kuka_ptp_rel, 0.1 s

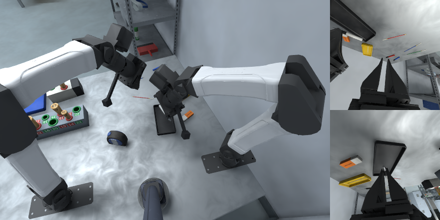R joints 44 -12 130 38 98 25, 259 -114 60, 38 18 -91, -31 95 6, 9. L joints 43 15 87 44 83 -11, 375 -7 141, 32 -46 -83, 82 57 0, 13. Camera -90 -16 634, 55 -13 -82, -23 -97 0

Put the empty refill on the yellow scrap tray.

R: PTP_REL {A1 0.44, A2 0.66, A3 -0.09, A4 0.10, A5 0.68, A6 3.33}
R: GRIP(6.7)
